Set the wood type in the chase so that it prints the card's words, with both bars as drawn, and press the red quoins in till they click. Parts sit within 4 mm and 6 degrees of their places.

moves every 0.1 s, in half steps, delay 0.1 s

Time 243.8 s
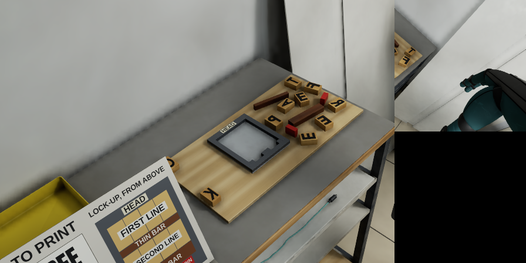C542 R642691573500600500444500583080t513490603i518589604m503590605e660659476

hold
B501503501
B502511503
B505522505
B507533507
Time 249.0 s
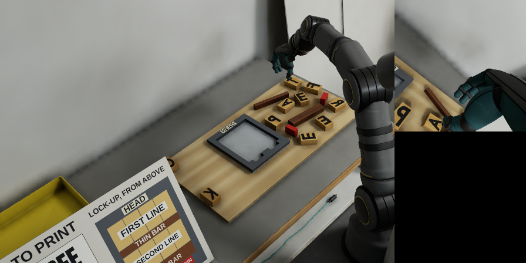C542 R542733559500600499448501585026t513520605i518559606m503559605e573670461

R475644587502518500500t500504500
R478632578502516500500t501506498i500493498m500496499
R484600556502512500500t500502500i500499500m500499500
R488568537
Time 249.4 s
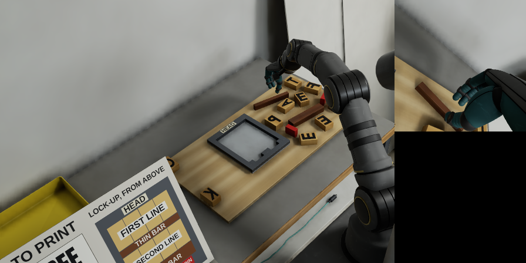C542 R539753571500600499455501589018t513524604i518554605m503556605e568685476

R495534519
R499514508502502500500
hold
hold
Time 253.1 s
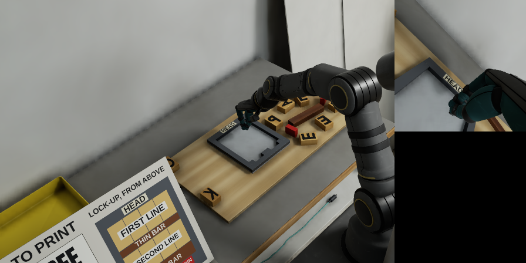C542 R512755529496600497433500574000t512534604i518540605m504545604e568667456

R498500498500498500500
hold
hold
R510498516500504500500i500500499
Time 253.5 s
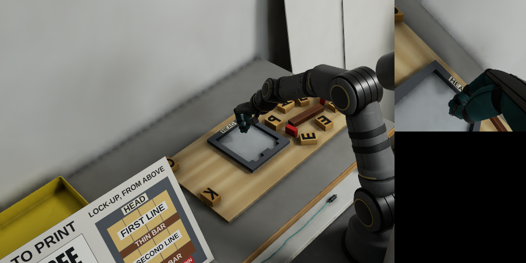C542 R512755529496600497432500574000t512534604i518540605m504545604e568667456

R519494533500508500500t501500499i501504501m500503500
R539492564500514498500t500493500i501511502m500508501
R553490591503518496500t500488500i501517502m500510501
R565494609503522496500t500489500i500515500
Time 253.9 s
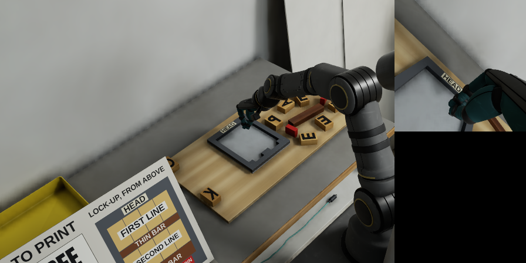C542 R518754538497600497438500578009t512528604i519548607m504552605e568669459

R568500615503522496500m500505500
R568510613503522496500t501497500i499504499m500502500
R565516609505522497500
R552520587505518497500t501500500
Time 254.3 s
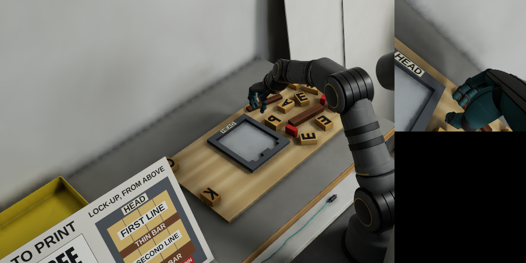C542 R529755559499600498449501586022t512522604i518557606m504556605e567678469

R537516562502514498500i500499500
R521510534
hold
hold
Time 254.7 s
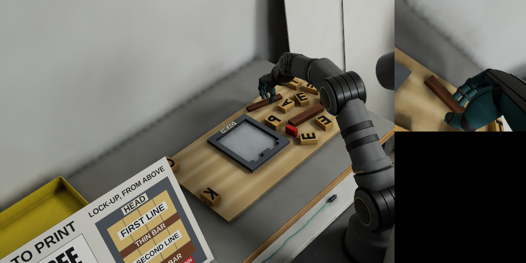C542 R535757567500600499454501589021t513522604i518556606m504556605e567683474

hold
hold
hold
R494502511502500498500
R491504523
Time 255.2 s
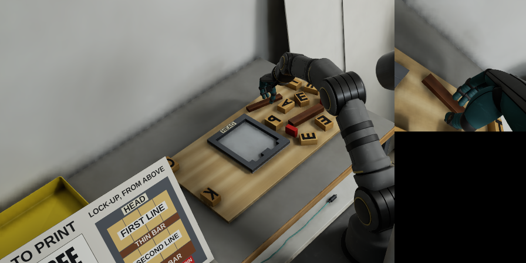C542 R534757568500600500454500589021t513522604i518556606m504556605e567683474

R487504530
R489506531500502500500
R493514521
R497522510
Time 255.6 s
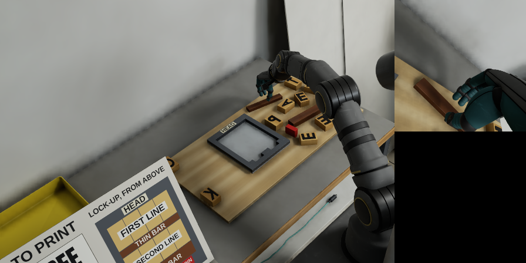C542 R532759572500600500455500589021t513522604i518556606m504556605e565689477

R500526502
R500526500t500502501i500496500m500497500
R500520500t500504501i500493500m500495500
R500514500t500504500i500493499m500495500
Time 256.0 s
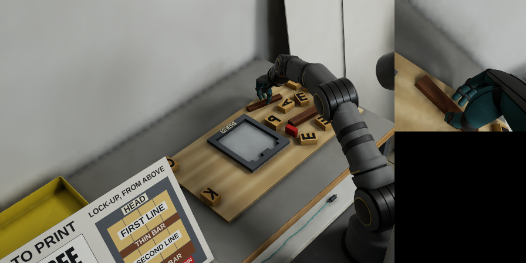C542 R532763573500600500455500589015t513524605i518552606m504553605e565691479

Rt500506500i500498500m500495500
Rt500502499i500498499m500499499
Rt501507498i499494498m500498499
Rt501508498i499493498
hold
R502502500m500498499
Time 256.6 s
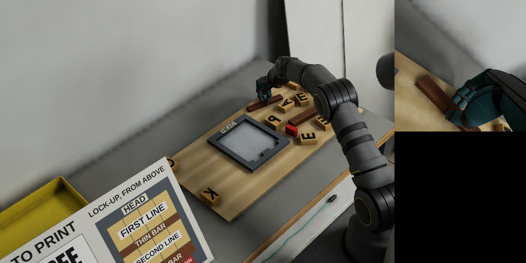C542 R532763573500600500455500589012t513526605i518550605m504551605e565691479

R502496500
R500488500
R499476496t500505499i500496499m500498500
R496460489500498500500i500496499
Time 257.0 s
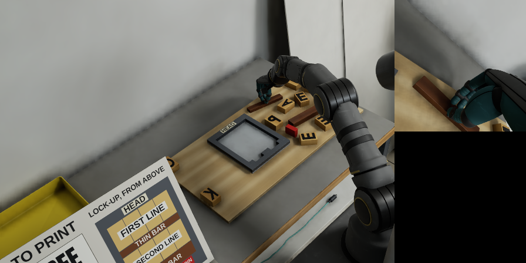C542 R532762572500600500455500589003t513531603i517545604m504549604e565690478

R485454465500494500500t500503499m500498500
R472458441500488502500t500504498i500497499m500498499
R466472430500486502500t499500501i500499501m500497500
R479486450m500497501
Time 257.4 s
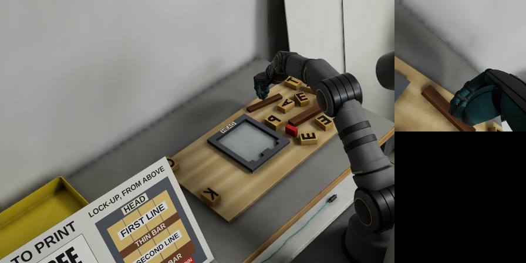C542 R527754563499600501449499586000t513533603i518544605m504546604e565681472

Rt500500502i500498501m500497501
Rt500503500m500496500
R500500502t500504500m500497500
Rt501505498i500495498m500498499
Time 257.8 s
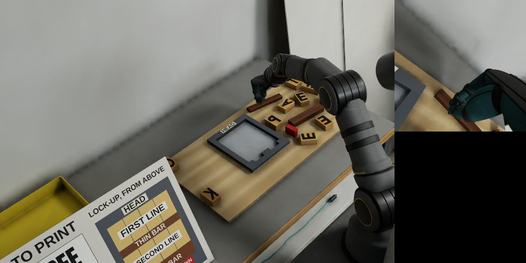C542 R527754561499600500449499586000t513534605i518543606m504543605e566679470

Rt501510497i499492497m500497499
Rt501511496i499492497
R499498504503500496500t501502498i500500499m500504500
R496498512505502491500t501490500i500511500m500514501
R491498519509502483500t501484500i501516500m500517500
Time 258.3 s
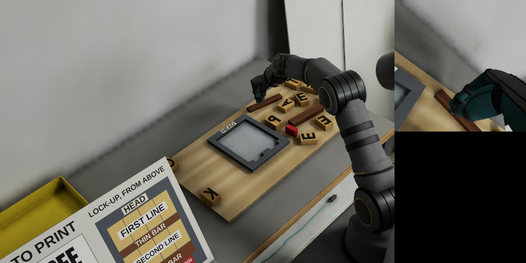C542 R527754562501600501449500586000t512534603i518544605m504546605e564680470

R487502522511504479500t500485501i500515500
R486512524514504476500
R488520525514504476500
R489524523511502479500
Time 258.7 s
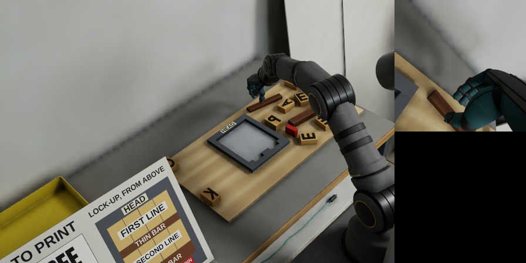C542 R525755566513599507451500587026t513520604i518559605m503559605e556684470

R492524515508502487500
hold
R500508502
hold
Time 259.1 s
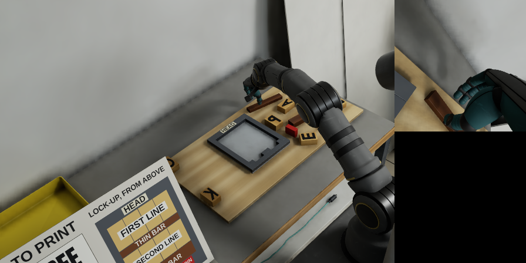C542 R524759569521597512452500588028t512519604i518559605m503559605e553688471

hold
hold
R502512502504500499500
R502526502508500499500
R502536502
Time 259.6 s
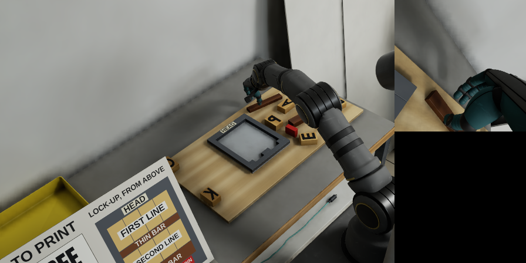C542 R524760569521597513452499588028t512519604i518559605m503559605e552688471

R502534502t500503500i500498500m500498500
R502524500t500505500i500495500m500496500
R500512500t500505500
R500504500t500505500i500495500m500496500
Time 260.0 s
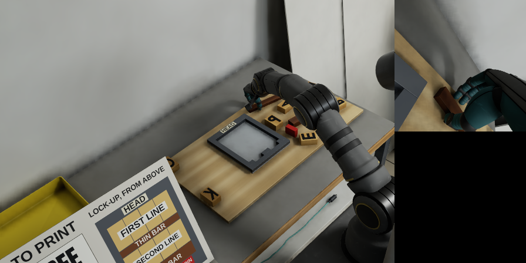C542 R525765569521597515452497587022t512522604i518557605m504557605e551690471

Rt500504500i500495500m500496500
Rt500504500i500494500m500496500
Rt500499500i500493500m500501500
Rt501505499i500495499m500499500
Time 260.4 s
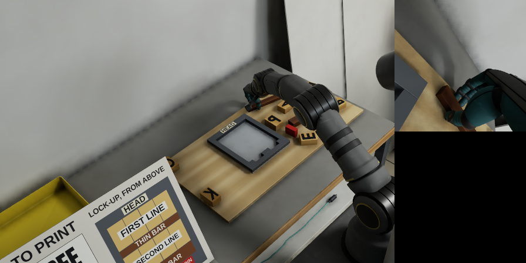C542 R524765569521597516452496587017t512524605i518554606m503554605e551690472

R502504498t501513496i500491496m500496498
R502486498t502521493i499487495m500493498
R502458498t502521492i499486494m500493497
R500412500t502518494i499488496m500494498
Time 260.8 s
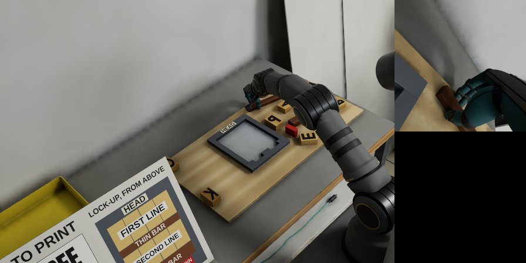C542 R525764569521597515452497588015t512526604i517553605m503553605e552688471

R498380498500500502500t501514496i500490497m500495499
R497368493497500504500
R496378489497498508500
R490414482495494509500t502516495m501495498
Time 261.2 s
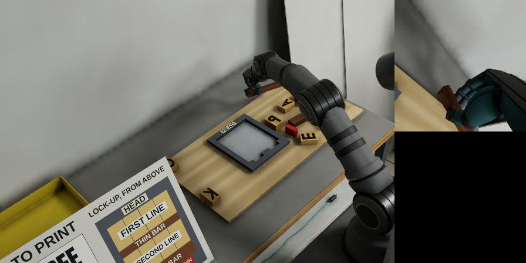C542 R524741568519597515451496587015t512525605i518553605m503553606e555681467

R487452478492492513500t501515495
R484482471487488516500
R481494465485486522500
R476498458482484526500
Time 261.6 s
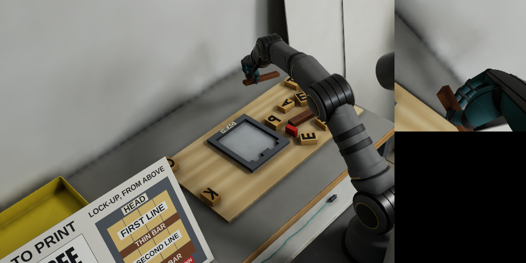C542 R521735564511599510447497585015t512526604i518553606m504553606e560677465

R473500451479482529500t502517494i499489496m500494497
R469500447475480531500t502519494i499488496
R466500444473480532500t502520493i500486495m500493497
R464498442471478532500i500486495
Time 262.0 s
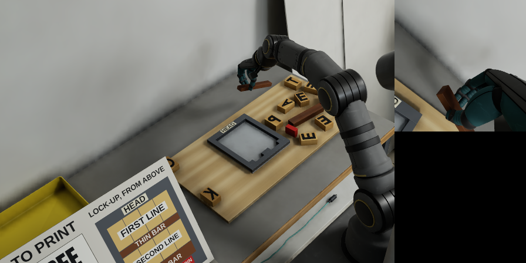C542 R516735555493600498438497579015t512526604i517553605m504553605e566675465

R464500442471478532500
R464500442469478532500
R462502442467478531500
R462504442467478529500
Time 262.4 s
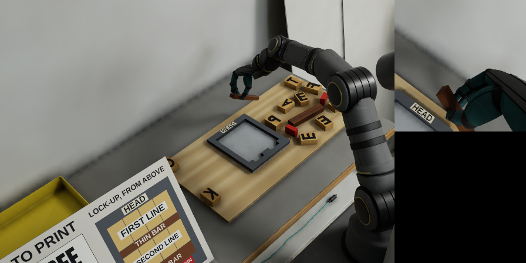C542 R508735542474593475428498569014t512526604i518553605m504553605e570675467

R462504442466478527500
R462504442466478527500
R462502442464478527500
R460502441464476525500
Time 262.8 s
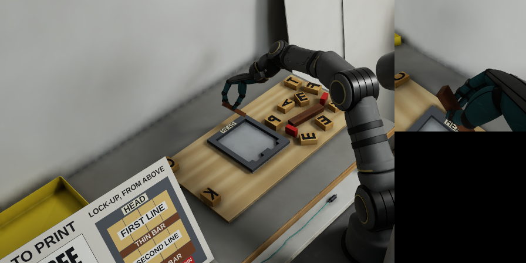C542 R500735531464580453419499559014t512526604i518553605m504553605e572678471

R462502442462476523500
R460504441463478521500
R460506441463478521500t502518494i499488496m500494498
R460506441463478521500t502517495i499489497
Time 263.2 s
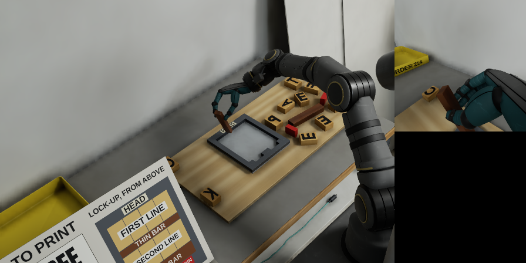C542 R494735521462564433413500549014t512526604i518553605m504553605e571684476

R460504443461480518500t502516495i499490497m500495498
R463504448463480515500t502515495
R467502453468482513500
R472504459472484510500
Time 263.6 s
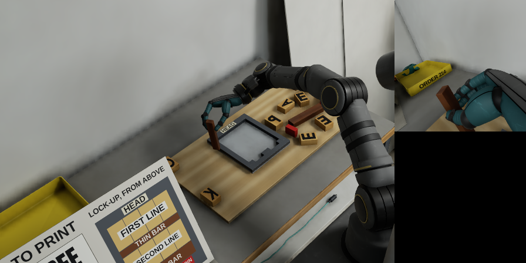C542 R487736510466543416407500537015t513526605i518553606m503553605e568692480

R475502464474488508500
R480502471479490507500
R485502478485492506500
R490500484489494504500
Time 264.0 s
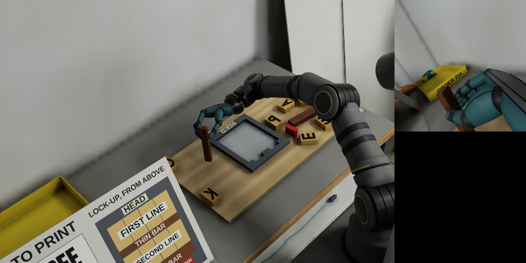C542 R483736503472527408404500529015t513526605i517553606m503553605e565696482

R494500489
R497500495496498501500
R498500498
hold
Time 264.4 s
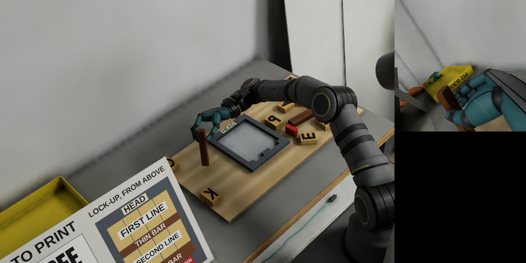C542 R482736502473524407404500527015t513526605i517553606m503553605e565698482

hold
R504510501506504501500
R506520501510508503500
R506528501510508503500
